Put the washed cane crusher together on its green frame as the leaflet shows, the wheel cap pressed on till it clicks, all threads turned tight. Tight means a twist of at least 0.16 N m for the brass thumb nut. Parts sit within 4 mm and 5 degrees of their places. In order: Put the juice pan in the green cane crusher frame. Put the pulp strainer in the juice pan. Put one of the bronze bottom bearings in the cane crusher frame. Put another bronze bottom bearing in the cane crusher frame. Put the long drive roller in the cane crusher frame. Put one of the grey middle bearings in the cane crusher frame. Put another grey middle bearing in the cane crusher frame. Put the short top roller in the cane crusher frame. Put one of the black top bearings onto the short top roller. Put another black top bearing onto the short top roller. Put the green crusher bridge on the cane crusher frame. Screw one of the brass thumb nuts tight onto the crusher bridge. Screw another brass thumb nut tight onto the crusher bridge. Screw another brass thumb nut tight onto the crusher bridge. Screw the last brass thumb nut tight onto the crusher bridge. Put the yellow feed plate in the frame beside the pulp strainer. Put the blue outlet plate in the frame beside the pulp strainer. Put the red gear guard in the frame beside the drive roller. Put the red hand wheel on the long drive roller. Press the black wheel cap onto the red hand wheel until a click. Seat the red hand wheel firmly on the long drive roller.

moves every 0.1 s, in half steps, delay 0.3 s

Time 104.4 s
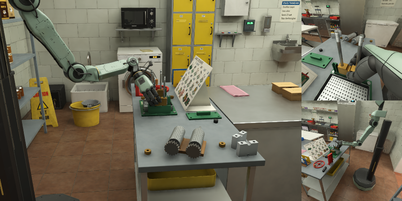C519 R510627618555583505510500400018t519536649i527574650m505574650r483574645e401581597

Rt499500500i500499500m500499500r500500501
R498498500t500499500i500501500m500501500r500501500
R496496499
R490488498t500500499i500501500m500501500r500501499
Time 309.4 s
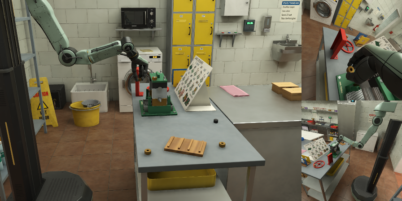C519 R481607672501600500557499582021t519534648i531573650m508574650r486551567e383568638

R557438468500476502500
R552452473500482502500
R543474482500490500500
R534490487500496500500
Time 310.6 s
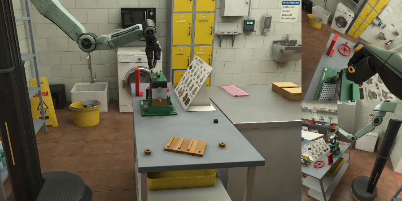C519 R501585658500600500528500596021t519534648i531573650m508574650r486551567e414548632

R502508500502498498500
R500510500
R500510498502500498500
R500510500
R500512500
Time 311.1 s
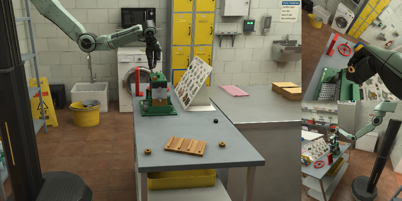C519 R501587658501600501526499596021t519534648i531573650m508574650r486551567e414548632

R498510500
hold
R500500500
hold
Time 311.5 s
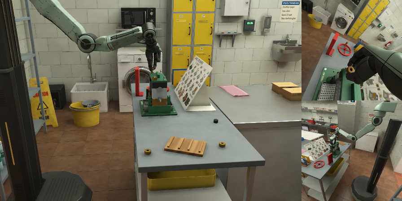C519 R501589658501600502527498596021t519534648i531573650m508574650r486551567e413548631

hold
R500504500
R500508500t502512497
R500510500
R500508500
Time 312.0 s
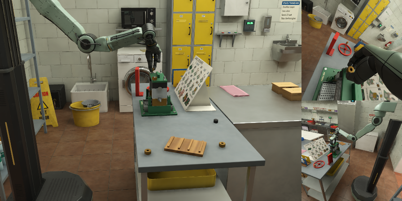C519 R501589658501600502527498596021t519534648i531573650m508574650r486551567e413549631

R500506500
R500504500
hold
R500500500
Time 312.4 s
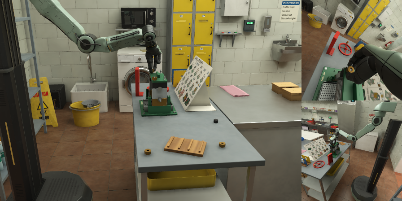C519 R501592658501600502527498596021t520534648i531573650m508574650r486551567e413549631

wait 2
Rt501506499i500497499m500497499
R500498500t500499500i500499500m500499500
R498496502498500502500i500501500m500501500
R492496501
R471498490498500502500t500499500i500501500m500501500
R459500478i500502500m500501500
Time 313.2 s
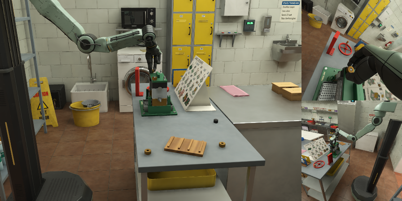C519 R501592658501600501527499596023t520532649i531574650m508575650r486551567e413549632

R487500476t500497500i500504500m500500498
R527502480t500498500m500494497
R552500477t500499500m499490496
R556500480t500501500m499488496
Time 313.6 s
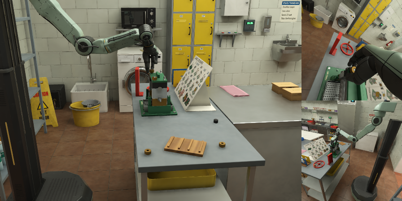C519 R496591656501600500526499597032t520531648i531577650m509587652r486551567e409552631

R541500512i498494499m499490496
R515502547i497489498m500498500
R487500545m500503502r500500501
R468496524i500502500m500505502r500498506
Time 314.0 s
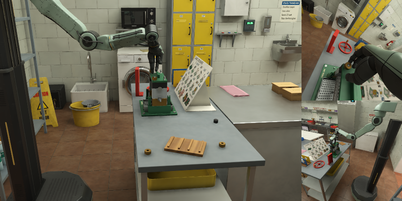C519 R506592655499600501526500596030t520531648i532582651m508577648r486551567e418544630

R460498514
R460500512t508505500i501504500m500502500
R460500486t509510499r500500502
R466500457t507511499i500501500r500500501
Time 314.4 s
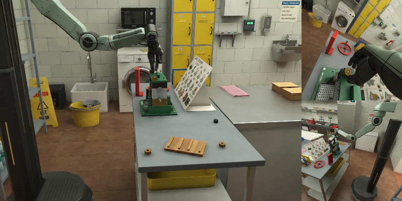C519 R502591661501600500527500596038t513523649i530580650m508580650r487550572e413548633

R500502458t501503500r500499502
R538502473t498499500r500499503
R556502474
R556502480m499492498
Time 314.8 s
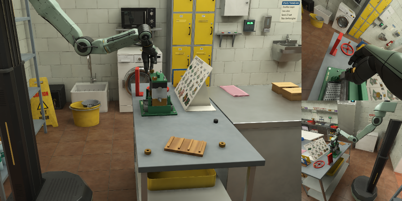C519 R496591656501600501526499597031t522533648i531582650m509586651r487549574e409552631

R536500513498502500500i499494499m499494498
R513498548i498491499m500499500
R487498549r500500501
R468498526i499500500m500502501r500500502
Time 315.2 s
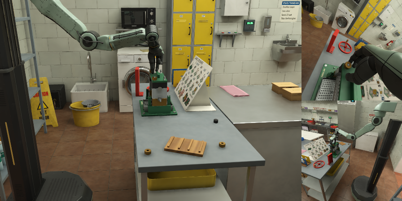C519 R505592654500600500526500596033t520531648i532587651m508581650r487549577e416545630

R462502515i500501500
R460502512t508506500
R458502486t509510500
R466500457t507511499
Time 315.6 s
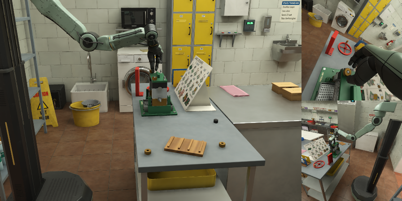C519 R502591661500600499527500596039t513523649i530581650m508581650r487548578e413548633

R500500458t501503500
R538500473t498499500r500500501
R556502474m500494498
R556502480m500491497
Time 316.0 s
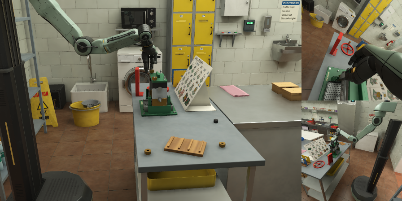C519 R496591656501600500526500596031t522533648i530581650m508586651r487549579e409552631

R536500513m500494498
R513500548i499491499m500499500
R487500547i500496499m500502501
R470498526i500499500
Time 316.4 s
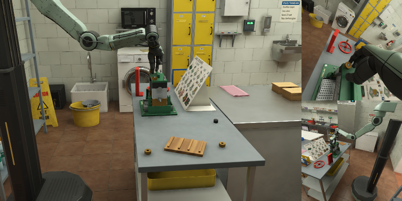C519 R506592655499600500526500596031t520531649i531584650m508580649r487549579e418544630

R462500515i500501500
R460500510t508506500
R458500486t509510499i500501500
R466500459t507511499
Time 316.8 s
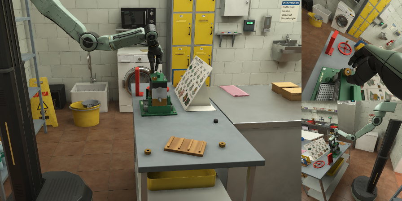C519 R503592661500600499527500596037t513524649i531580650m508581650r487549579e415546633

R500502458t501503499
R539502471t498499500
R556502474m499495499
R556502480m499491498
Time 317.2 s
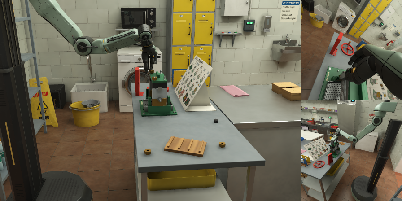C519 R495591657501600500527500596031t522533648i531581650m509585651r487549579e408553632

R536500513m499493498
R515500549i498491499m500499500
R503498547m500501500
Ri500499500
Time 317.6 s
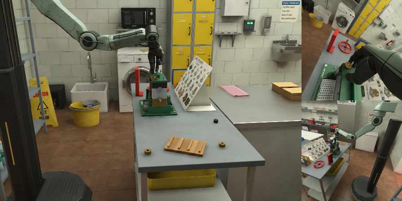C519 R505592654499600500526500596033t520531648i532587651m508581650r487549579e416545630

Ri501501500m500501500
hold
R497500504t502505499i500501500
R483500506t502506499
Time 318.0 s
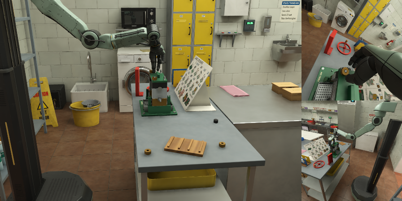C519 R506592661500600500527501596034t518527649i530580650m508581649r487549579e418543633

R469500508
R460500512t505507500
R458500510t510508500
R456500486t513512499
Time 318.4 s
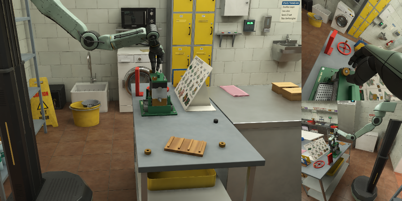C519 R504592661501600500527500596035t512527648i531581650m508581650r487549579e415546633

R464502458t510514498
R500502458t502503499
R538502473t497497501
R556502474t496495501
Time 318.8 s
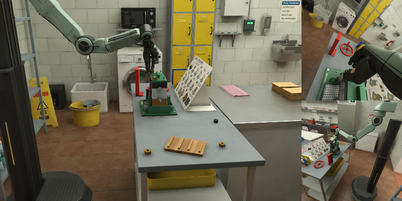C519 R496592659501600500527500596029t522533648i531581650m508581650r487549579e410551633

R554502478m499492498
R536500513m500495499
R513500550t499499500i498491499m500499500
R487500547m500501500
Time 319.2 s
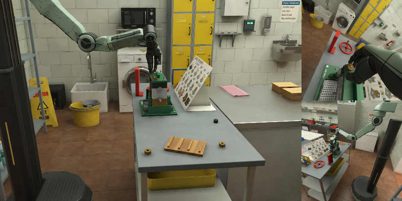C519 R503592654500600500526500597035t521532649i532589651m508583650r487549579e414547630

R468498524i500499500
R462500515i501501500m500501500
R460502512t507506500
R458502486t509510499i500501500
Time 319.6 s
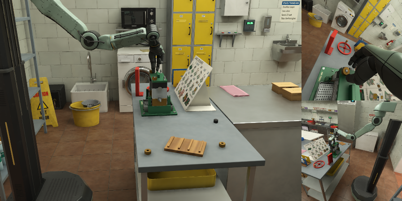C519 R504592661500600499527501596036t513526649i530580650m508581649r487549579e415546633

R466500457t507511499
R500500458t502503500
R538500473t499499500m500499500
R556502474t498498500m499495499
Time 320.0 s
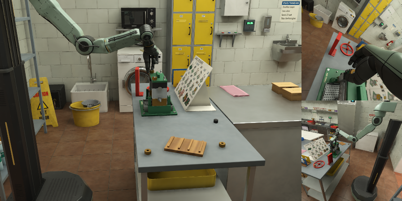C519 R495592657501600500527500596031t521532648i531581650m508582650r487549579e408553632

R556502480m499492498
R536500513t499499500m499494499
R513500548i499491498m500499500
R487500549i500496499m500501500
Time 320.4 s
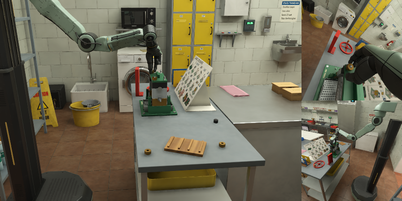C519 R504592654500600500526500597035t520531649i532588651m508582650r487549579e416545630

R468498526i500499500
R462500515t503503500i500501500
R460500510t507507500
R460500486t509511499i500501500
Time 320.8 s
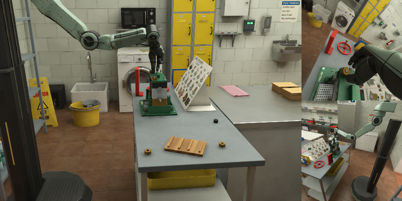C519 R504592661500600499527501596036t513525649i531580650m508581649r487549579e415546633

R466502457t507512499
R500502458t501503499
R538500473t498499500m500499500
R556502474t498497500
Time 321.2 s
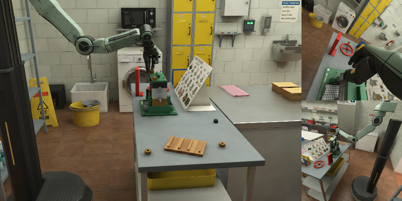C519 R495592657501600500527500596030t521533648i531581650m508582650r487549579e408553632

R556502480m499492498
R536500513m500494499
R513500548t499499500i498491499m500499500
R487500549
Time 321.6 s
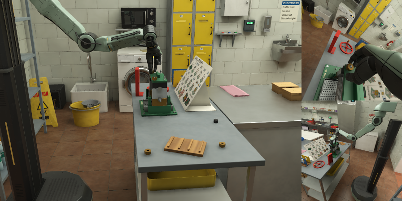C519 R504592654499600500526500597035t520531648i532589651m508582650r487549579e416545630

R470498526i500499500m500502500
R462500515t503503500i500501500
R460500510t509505500
R456500486t513509500
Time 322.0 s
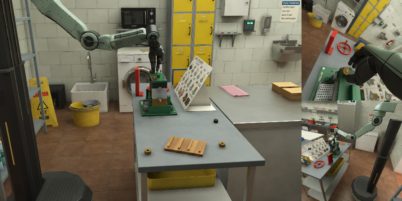C519 R504592661500600499527500596035t512526648i530580650m508581650r487549579e415546633

R460500458t512512499
R498500459t503504500
R538502475t498499500
R558502474m499495499
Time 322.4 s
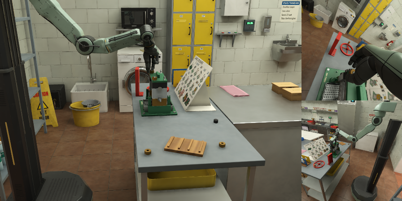C519 R495592657501600500527500596031t522532648i531581650m508583650r487549579e408553632

R554502476t497498500m499492498
R520502499m500493498
R482504526i498490499m500499500
R474504527i499491499m500501501
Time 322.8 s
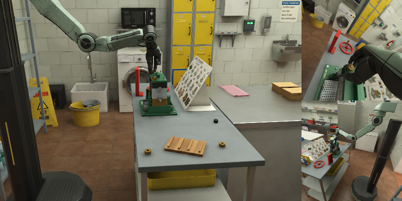C519 R502592654499600500526500597035t520532648i532588651m508583650r487549579e414547630

R488500512
Ri500501500
hold
hold
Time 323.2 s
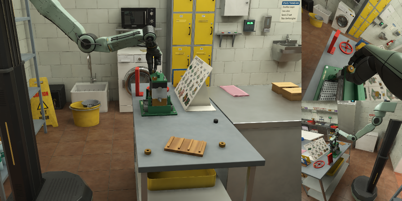C519 R501593657500600500527500596030t519531648i530579650m508581650r487549579e413548632

hold
R498498502500474500500
R498498502500450500500
R502500500500442500500
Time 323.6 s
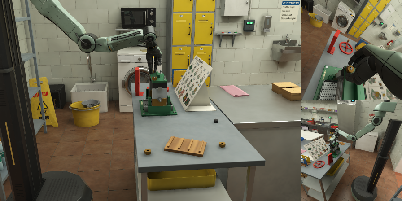C519 R501593657500600500527500596031t519531648i530581650m508581650r487549579e413548632

R502502500500446500500
R502498500500466500500
hold
hold
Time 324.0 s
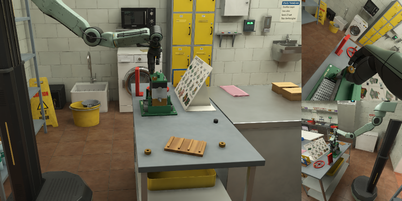C519 R501593658500600500492500600031t519531648i530581650m508581650r487549579e421539632

R498498500500500500500
hold
Rt500501500i500499500m500498500
Rt500504500i500495500m500495500
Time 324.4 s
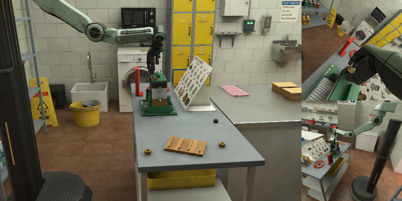C519 R501593658500600500482500598031t519531648i530581650m508581650r487549579e426534632

Rm500495500
Rt500504500i500495500m500495500
Rt500499500i500495500m500495500
Rt500501500i500499500m500499500
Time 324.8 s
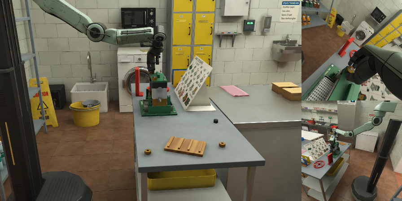C519 R501593658500600500482500598025t519533649i530577650m508577650r487549579e426533632

Rt501513497i499495498m500495497r500500499
Rt503527492i498489496m499490495r500500496
Rt504535487i498484494m499485493
Ri498484494m499485493r500500496
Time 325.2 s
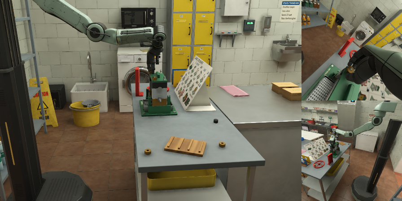C519 R501593658500600500482500598023t519533649i531576650m508575650r487549579e426533632

Rt505533487i497482494m500484493r500500497
Rr500500497
Rt505533487r500501497
R498500500500502500500
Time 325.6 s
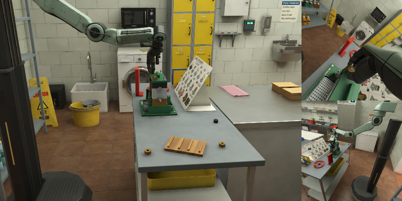C519 R501593658500600500482500598018t519536648i531575650m507573649r487549575e426533632

R498500500500522500500r500501497
R498500500500546500500
R498500500500556500500r500501497
R500500500500540500500
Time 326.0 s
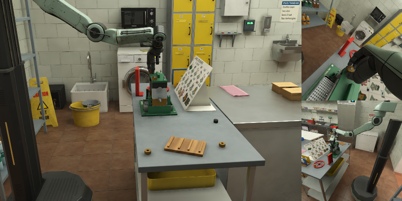C519 R501593658500600500484500599019t519536648i531575650m508573649r486550571e426534632

Rt510533487r500502498
R502500500500504500500
Rt512534487m498482492
hold
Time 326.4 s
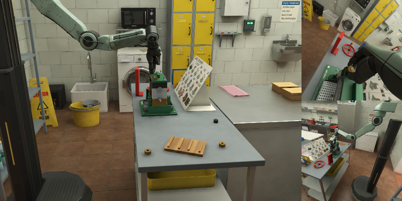C519 R501593658500600500516500599018t514537648i530573650m509575650r486551568e416545632

R502500500498508498500
R502500500498518500500t513534487m499483492
R502500500500522500500
R502500500500524500500
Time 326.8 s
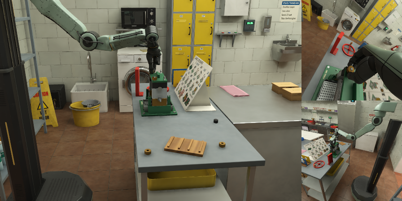C519 R501593658500600500517500599018t515537648i531574650m508574650r486552567e416545631

R502500500500524500500
R502500500500524500500
R502500500500524498500
R502500500498524498500
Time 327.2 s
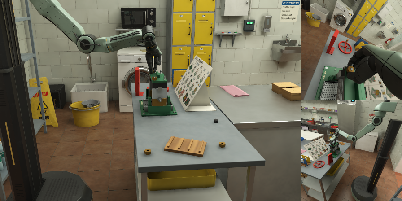C519 R501593658500600500533500595018t516536648i531573650m507574650r486552567e412549632

R502500500498524500500t513534486
R504500501500526500500
R504500499500526500500
R502500498500524500500
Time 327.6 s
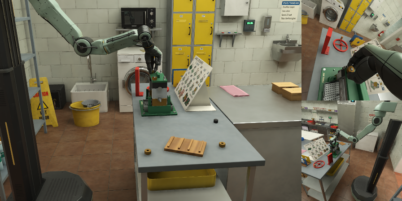C519 R501593658500600500550500587018t516536648i530573650m507574650r486552567e406554633

R502500498500524500500
R504500499498526500500
R504500499498526500500t515534486
R502500500500526498500
